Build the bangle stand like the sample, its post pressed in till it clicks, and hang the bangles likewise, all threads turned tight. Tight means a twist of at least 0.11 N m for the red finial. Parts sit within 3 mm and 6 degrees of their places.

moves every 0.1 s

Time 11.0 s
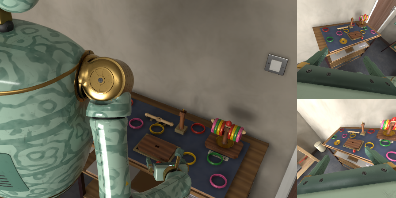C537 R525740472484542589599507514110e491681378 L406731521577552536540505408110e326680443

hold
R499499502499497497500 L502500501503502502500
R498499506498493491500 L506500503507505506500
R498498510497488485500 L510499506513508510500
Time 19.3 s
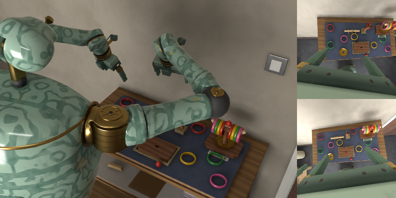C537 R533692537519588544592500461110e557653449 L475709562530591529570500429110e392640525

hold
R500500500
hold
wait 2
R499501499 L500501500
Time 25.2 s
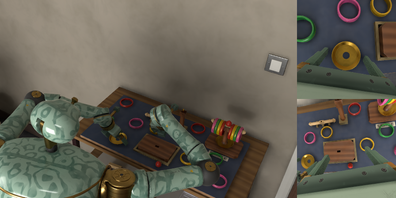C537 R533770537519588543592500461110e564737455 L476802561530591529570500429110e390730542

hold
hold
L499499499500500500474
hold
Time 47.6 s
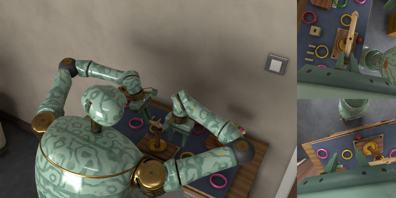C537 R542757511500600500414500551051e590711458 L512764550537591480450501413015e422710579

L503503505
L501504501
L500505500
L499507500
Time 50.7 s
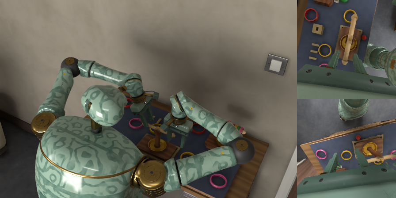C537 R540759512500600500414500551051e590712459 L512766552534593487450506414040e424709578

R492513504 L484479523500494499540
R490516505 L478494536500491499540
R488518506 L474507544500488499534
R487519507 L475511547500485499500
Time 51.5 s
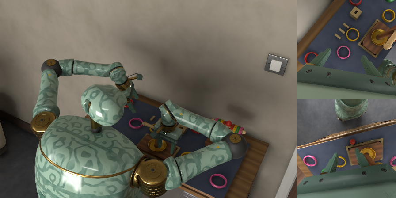C537 R531775518500600500414500551051e588719472 L495770590541591504497506400095e402713579

R488520506e494515517 L482518550500469497500e489512500
R489519506 L484518550500467497500
R490518505 L484519550500465497500
R492517504 L485518550500464496500
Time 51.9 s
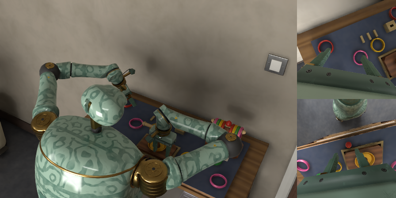C537 R526783520500600500414500551051e586724478 L489779612538589524545504411095e399718580

R494516503 L484519549500464496500
R496514502 L484519548500465496500
R498512501 L486520542501470497500
R499510500500500499500 L490522532501477497500
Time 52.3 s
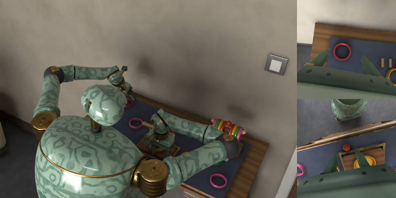C537 R525790521500600500414500551051e585728481 L483788631528588539581501441095e402723581

R499507500 L494521520501486498500
R499505500 L497517509500493499500
R500503500 L500510502
L501504499
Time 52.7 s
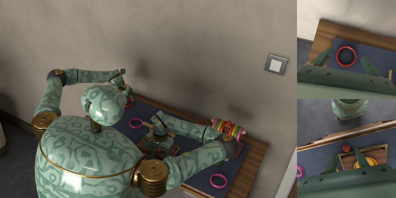C537 R524792522500600500414500551051e585729481 L482794635525588541586500449095e405728582

R500500499
hold
hold
hold
R500507499
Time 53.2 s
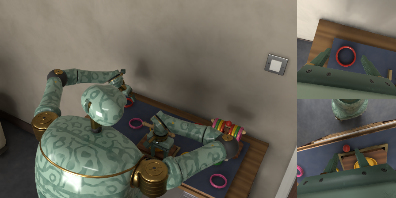C537 R524792522500600500414500551051e585730481 L482794635525587542586500449095e405728582

R499515499
R499519499
R500519499
R500516499
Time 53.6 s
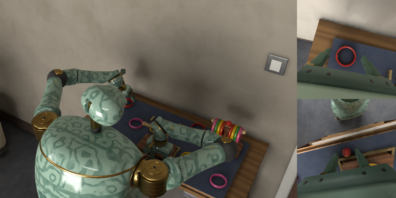C537 R524800521500600500414500551051e584734482 L482794635525587542586500449095e405728582

R500512500
hold
R500501500
hold
R500500499500500500471
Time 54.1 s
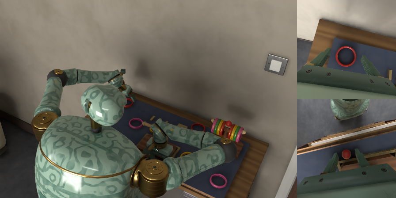C537 R524803521500600500414500551051e584736482 L482794635525587542586500449095e405728582

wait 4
R500499500500500500496
hold
hold
hold
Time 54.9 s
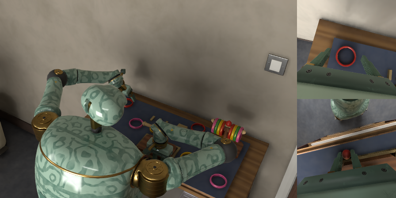C537 R524803521500600500414500551026e584736482 L482794635525587542586500449095e405728582

R499489499
R499477500
R497464504
R496456509
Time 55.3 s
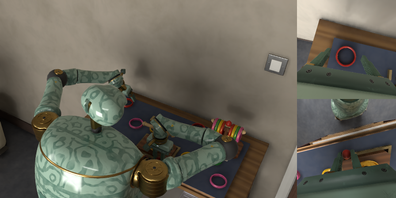C537 R524794522500600500414500551026e584730482 L482794635525587542586500449095e405728582

R494451513500499500500
R494450516500498500500
R494451519500496500500
R495454524500495501500
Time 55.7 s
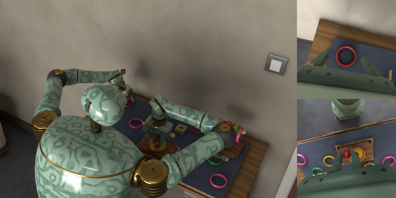C537 R522773529500600500412500548026e580717486 L482794635525587542586500449095e405728582

R498461531500491501500
R502468536500488500500
R504480535501488500500e484487513
R504491531501489500500e487497513
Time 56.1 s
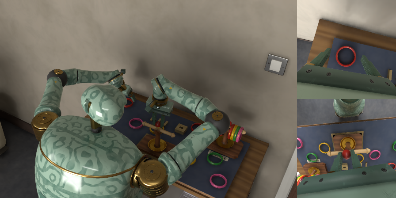C537 R523759544500600499406500534026e573708491 L482794635525587542586500449095e405728582

R503503520501492500500e493503509
R502510508
R501508501501499499500
R500503499
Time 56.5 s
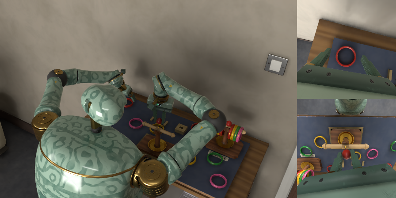C537 R524761549500600500404500527026e572710494 L482794635525587542586500449095e405728582

hold
hold
hold
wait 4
R499501497
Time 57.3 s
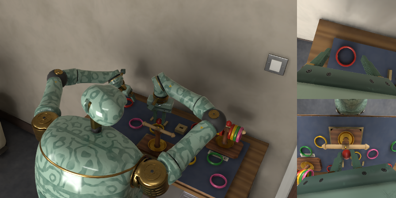C537 R524762549500600500404500527026e572710494 L482794635525587542586500449095e405728582

R499503494
R499503493
R499503494
R499505496
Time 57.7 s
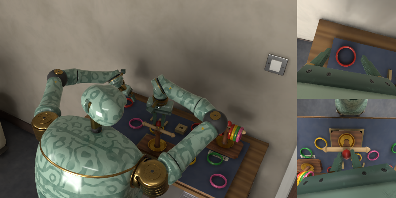C537 R523763546500600500404500527026e573710493 L482794635525587542586500449095e405728582

R499507499
R500508500
R500508500
R500505499
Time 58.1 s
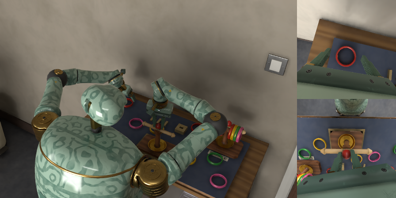C537 R523767546500600500404500527026e573712493 L482794635525587542586500449095e405728582

hold
hold
R500501500500516500500
R500501500500534500500
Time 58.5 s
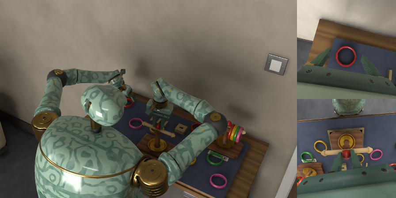C537 R523767546500600500409500542026e573713493 L482794635525587542586500449095e405728582

R500501499500546501500
R500501499500552501500
R500501499500556500500e501513503
R500501499499557500500
